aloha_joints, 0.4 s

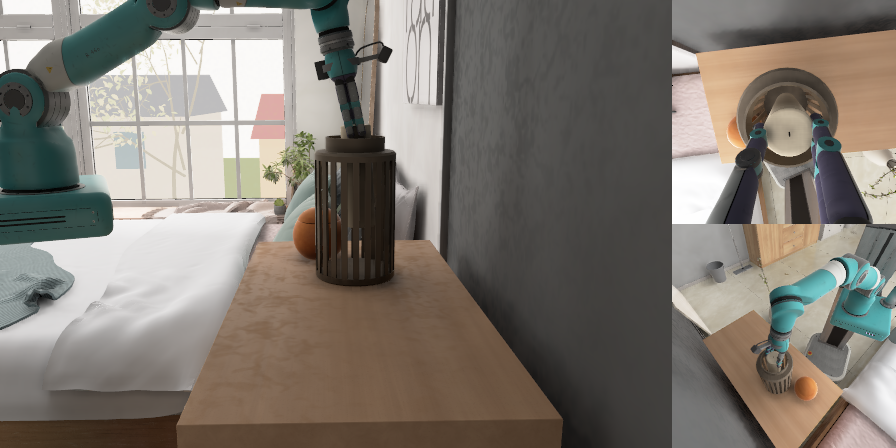R joints 24 52 40 -26 89 65, 579 -231 274, 20 -10 -97, -42 -91 0, 45, tips 0 -26 132, 10 33 132, -10 34 132. Torso joints 575. Camera 148 -1189 320, 37 90 -21, 92 -38 -1
[0.417, 0.909, 0.704, -0.461, 1.551, 1.128, 0.42, 0.000, -0.026, 0.132, 0.010, 0.033, 0.132, -0.010, 0.034, 0.132, 0.575]

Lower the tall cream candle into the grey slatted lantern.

[0.420, 0.986, 0.727, -0.423, 1.466, 1.158, 0.28, 0.000, 0.053, 0.082, 0.010, -0.026, 0.114, -0.010, -0.028, 0.111, 0.575]
